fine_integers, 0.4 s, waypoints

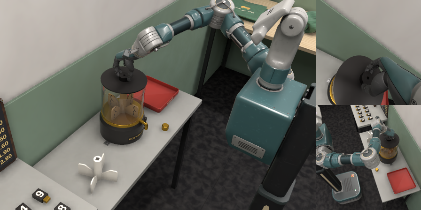R 590 -9 304, -2 0 -100, 99 -11 -2, 34, tips 15 21 124, 24 69 125, 6 71 126, -10 42 57, -22 41 51. Base. Camera -39 868 1054, 36 -68 -64, -84 -53 10
58997,-881,30386,-23272,-20917,161,3368,1477,2128,12419,2423,6919,12531,646,7073,12560,-993,4159,5667,-2174,4139,5122,0,0,0

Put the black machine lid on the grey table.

55683,1393,34411,-23274,-20920,171,1968,1677,4938,11616,2231,5597,12164,547,5578,11962,-1013,4273,5557,-2125,4086,5154,21,21,-2
